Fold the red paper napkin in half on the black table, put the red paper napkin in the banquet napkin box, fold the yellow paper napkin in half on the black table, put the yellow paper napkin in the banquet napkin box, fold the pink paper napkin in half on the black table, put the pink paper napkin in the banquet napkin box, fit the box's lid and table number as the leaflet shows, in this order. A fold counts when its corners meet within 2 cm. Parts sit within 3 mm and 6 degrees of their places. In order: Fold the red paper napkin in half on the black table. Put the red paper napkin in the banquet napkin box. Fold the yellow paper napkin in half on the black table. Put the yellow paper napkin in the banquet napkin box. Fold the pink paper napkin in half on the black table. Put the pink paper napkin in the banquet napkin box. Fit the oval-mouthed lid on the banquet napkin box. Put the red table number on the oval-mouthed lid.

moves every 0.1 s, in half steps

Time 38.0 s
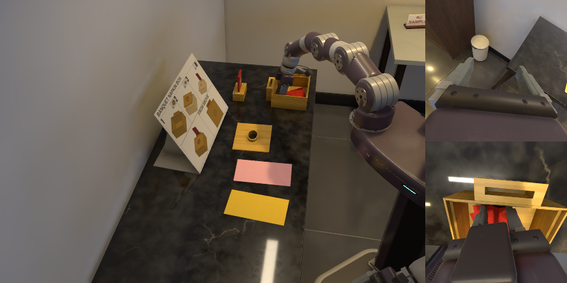C542 R563804655482598499497501600042e590710599 L571765379419555482476495597094e636671412

R500504500
R500504498
R502506498
R502506496
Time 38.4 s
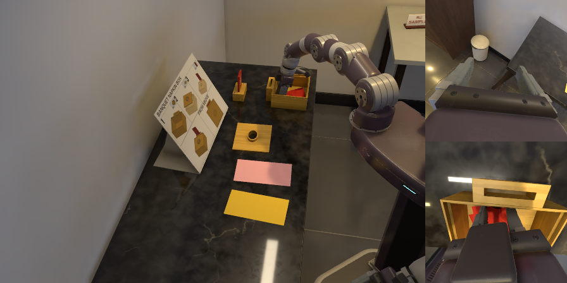C542 R563805655482598499497501600042e590711599 L571765379419555482476495597094e636671412

R500498498
R500498498
hold
hold
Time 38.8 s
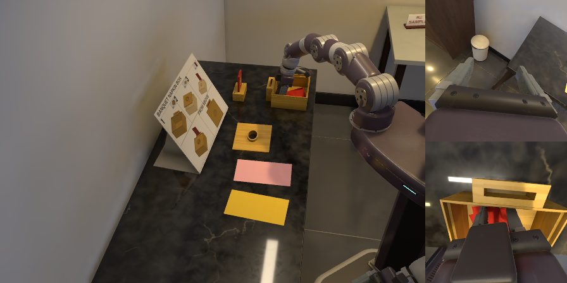C542 R563805655482598499497501600042e590711599 L571765379419555482476495597094e636671412

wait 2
R502500498
hold
R500500502500504500500
R497500506500510500500
R495500509500514500500
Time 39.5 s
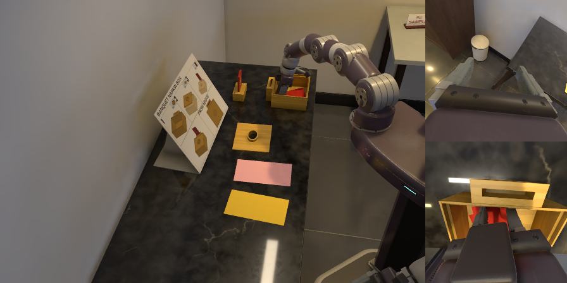C542 R563805655483598499500501600042e590712600 L571765379419555483476495597094e636671412

R495500511500518500500
R495500511500518500500
R493500511502518500500
R495500511502516500500
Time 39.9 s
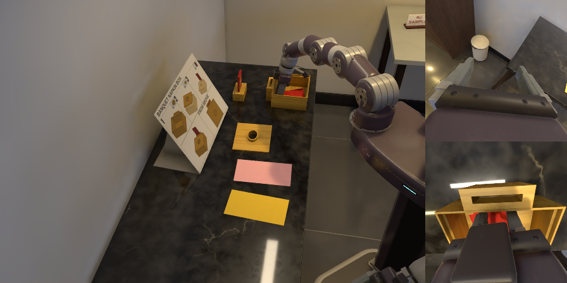C542 R561805658483599501513501599042e589715600 L571765379419555483476495597094e636671412

R495500509502514502500
R495504505
R498506504
hold
